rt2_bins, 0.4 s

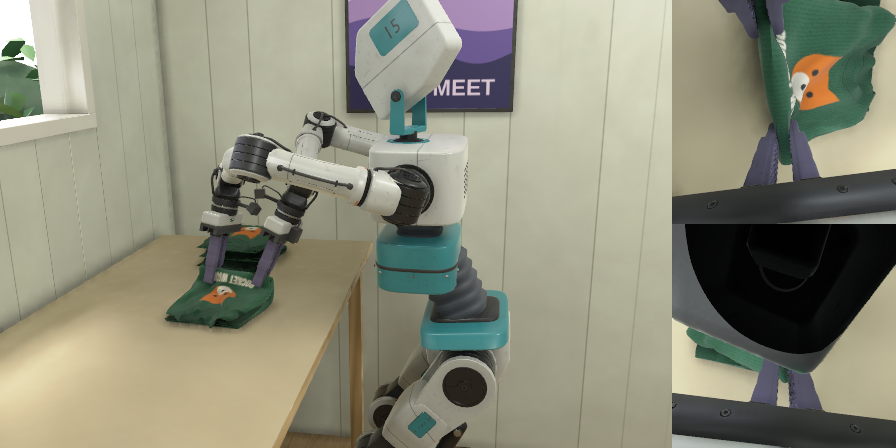R 409 137 857, 40 15 -91, -7 -98 -19, 12. L 539 129 854, 19 17 -97, 7 98 19, 14. Base. Camera -138 1539 1379, 24 -94 -25, -97 -24 -2

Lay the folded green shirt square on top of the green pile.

0 131 132 147 128 128 128 242 130 133 147 129 127 129 240 128 128 128
